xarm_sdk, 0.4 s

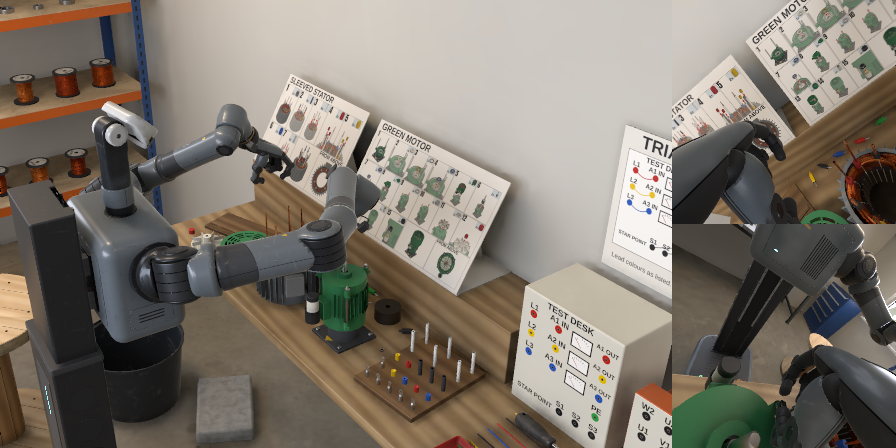R 513 -49 185, -1 1 -100, -88 48 1, 4, tips 18 32 108, 25 61 109, 6 44 75, -13 40 67. L 546 259 289, 0 0 -100, -99 -11 0, 28, tips 17 -16 108, 27 -78 109, 6 -44 75, -13 -40 66. Base. Camera -402 -1595 1292, 46 74 -48, 85 -53 0
right.set_servo_cartesian([513.3, -48.8, 185.3, 179.4, 0.3, -118.8])
right.set_gripper_position(38)
right.move_thumb(17.6, 31.6, 108.0)
right.move_index(25.2, 61.1, 108.8)
right.move_middle(5.6, 43.7, 75.0)
right.move_ring(-13.1, 40.1, 66.7)
left.set_servo_cartesian([546.2, 259.4, 289.4, 179.7, 0.0, -83.9])
left.set_gripper_position(251)
left.move_thumb(16.9, -15.7, 107.7)
left.move_index(26.8, -77.5, 109.4)
left.move_middle(5.6, -43.7, 74.6)
left.move_ring(-13.1, -40.5, 66.3)
base.move(0.0, 0.0, 0.0)

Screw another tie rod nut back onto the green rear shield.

right.set_servo_cartesian([513.7, -48.1, 185.1, 179.6, 0.2, -119.9])
right.set_gripper_position(0)
right.move_thumb(17.6, 34.7, 107.6)
right.move_index(25.1, 54.6, 108.9)
right.move_ring(-13.3, 40.1, 66.1)
left.set_servo_cartesian([546.2, 259.7, 289.2, 179.7, 0.0, -83.9])
left.set_gripper_position(253)
left.move_thumb(17.0, -15.7, 107.7)
left.move_index(26.9, -77.9, 109.3)
left.move_middle(5.6, -43.9, 74.4)
left.move_ring(-13.3, -40.6, 66.0)
